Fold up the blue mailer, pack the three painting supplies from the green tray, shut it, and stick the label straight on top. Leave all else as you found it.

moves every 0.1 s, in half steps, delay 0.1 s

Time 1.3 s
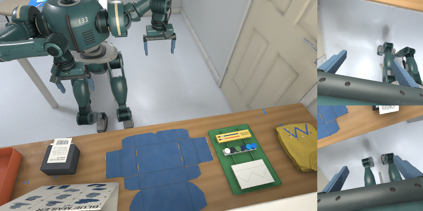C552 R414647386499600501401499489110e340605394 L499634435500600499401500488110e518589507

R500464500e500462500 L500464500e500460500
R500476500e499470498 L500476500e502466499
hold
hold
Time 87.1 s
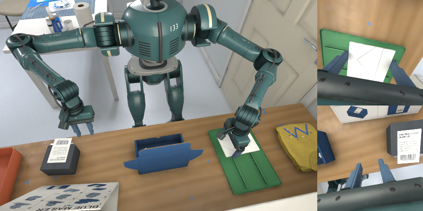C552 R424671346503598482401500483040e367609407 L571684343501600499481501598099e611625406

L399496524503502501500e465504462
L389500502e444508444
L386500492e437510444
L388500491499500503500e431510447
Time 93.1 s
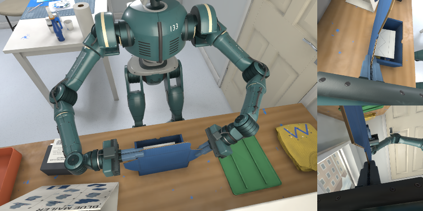C552 R486652318598500518482500598003e401646377 L535672326434574487481500598002e602638401

R499502510465500494500e503526514
R496504521432500489500e506546524
R495510528413500487500
R495516528402500484500
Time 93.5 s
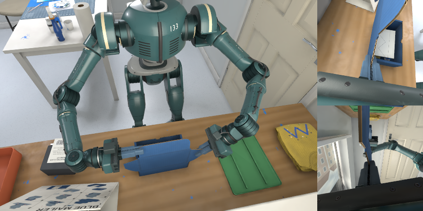C552 R485653321598500518483534593002e401651380 L535672326434574487482501598002e602638401

R495522524397500484500
R497528520395500483500
R497532515392500482500e510528517
R499534510392500482500e512526514
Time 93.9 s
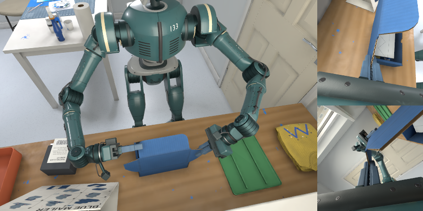C552 R484658327598499518493590543002e401659386 L535672326434574487481501598002e602638401

R500534500395500483500
R502532495393502484500
R502530487392502482500
R502528483394502481500
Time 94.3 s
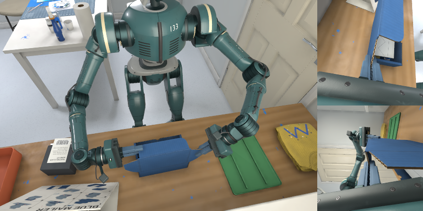C552 R484665327598500519507594466002e406665388 L535672326434574487481501598002e602638401

R504524477396502482500e531506490
R504518475406502483500e526500485
R502508483441502489500
R500500496485502497500
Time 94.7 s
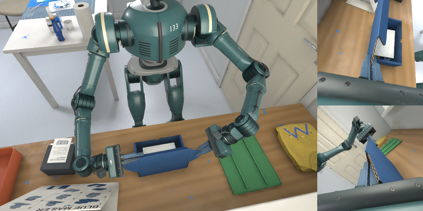C552 R485670323598500520517549414002e413667385 L534672326433573487481501598002e602638401

R499490510535502506500
R497482520575502511500
R496476521593502515500
R496472518598502516528
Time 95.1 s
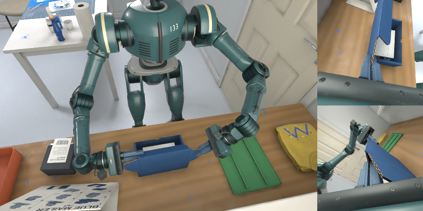C552 R485668325598500519512576436002e411667387 L535672326433573487481501598002e602638401

R498468513600502515500e465480503
R497468506599500514500e467474498
R487474501586500514500e474476494
R472478495567500513520e476478495
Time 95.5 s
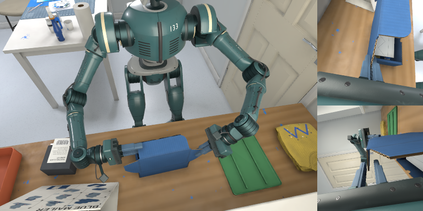C552 R484661327598500518500600503024e404663388 L535673326434574487481500598002e602638401

R436486488537496509500e476472493
R406492483504490507500e479466487
R414494489465482508500e493462474
R443494495435472511500e509460463
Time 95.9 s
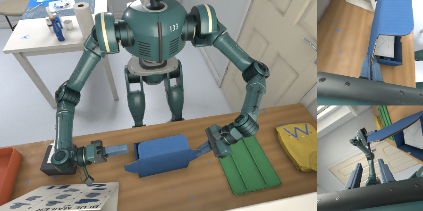C552 R469658324597504523491597521040e399657386 L535673326434574487481500598002e602638401

R470498499422466511500e518462458
R484502495420464512500e518464463
R491508491420466512500e515466469
R496512489422466511500e511470475
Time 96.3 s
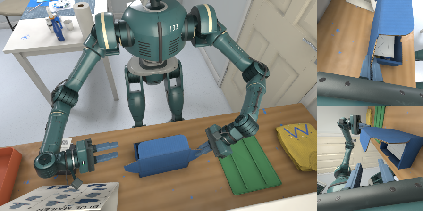C552 R462658323589529537486591462040e401649378 L535673326434574487481500598002e602638401

R501516486422466511500
R504516479422466511500
R507518476422468511500
R509518475422468511500
